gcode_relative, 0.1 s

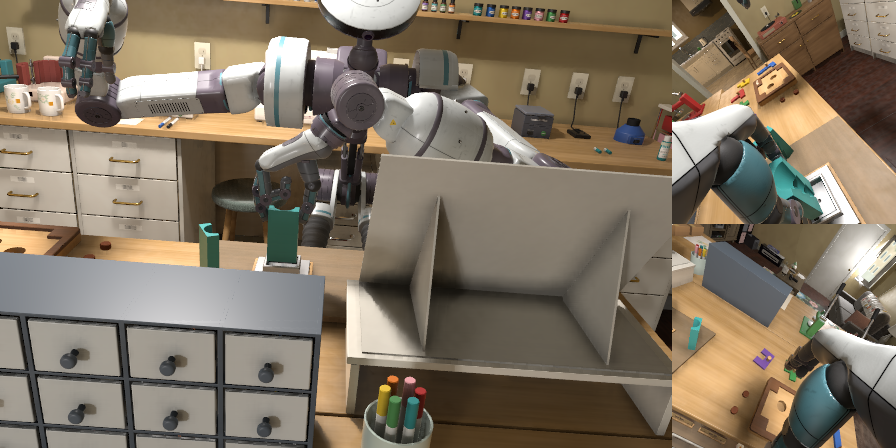R 478 -532 327, 0 0 -100, 100 0 0, 119, tips 21 -13 152, 30 130 154, 6 130 155. L 646 -131 149, 0 0 -100, -2 100 0, 31, tips 22 -22 153, 22 -91 154, 9 -55 80. Base. Camera 1611 -31 554, -92 0 -40, -3 100 8

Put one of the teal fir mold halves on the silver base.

T2 G91 G1 X0.0 Y-0.1 Z-2.7 A0.0 B0.0 C-0.2 S16.3
